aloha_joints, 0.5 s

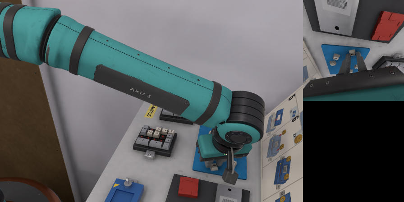R joints 5 14 99 22 75 -113, 757 17 24, -7 37 -93, -98 -18 0, 19. Camera 623 -497 566, -4 82 -57, 100 3 -1
[0.092, 0.247, 1.722, 0.387, 1.303, -1.974, 0.17]

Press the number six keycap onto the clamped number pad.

[0.093, 0.246, 1.722, 0.388, 1.302, -1.975, 0.11]
